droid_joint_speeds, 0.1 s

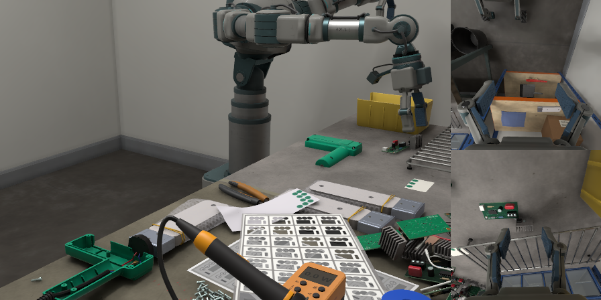R joints 107 41 -93 54 88 -78 24, 720 -397 58, 24 -3 -97, 17 99 1, 54. L joints 129 53 -82 116 -63 107 -111, 415 221 241, 1 0 -100, 0 100 0, 96. Torso joints 174. Base. Camera 1043 -1604 375, -56 77 -31, 81 58 0

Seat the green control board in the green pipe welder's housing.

[-0.13, 0.00, 0.00, 0.01, -0.09, 0.15, 0.06, 0.44, 0.00, 0.00, 0.00, 0.01, 0.00, 0.00, 0.00, 0.00, 0.001, 0.000, 0.000, 0.00]
